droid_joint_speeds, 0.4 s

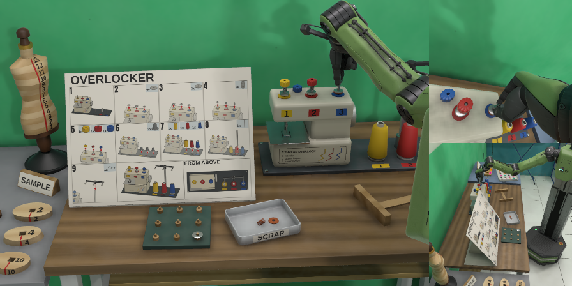R joints 44 43 71 -101 54, 542 -583 242, 0 0 -100, 16 -99 0, 1, tips 15 33 124, 16 55 126, 7 43 66, -10 41 58. Torso joints 770. Base. Camera -72 757 856, 54 -69 -48, -80 -60 -3

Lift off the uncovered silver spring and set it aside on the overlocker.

[0.16, -0.01, -0.09, 0.05, -0.21, 1.00, 0.000, 0.000, 0.000, 0.000, 0.000, 0.000, 0.000, 0.000, -0.006, 0.000, 0.004, -0.006, 0.000, 0.000, 0.000, 0.000]
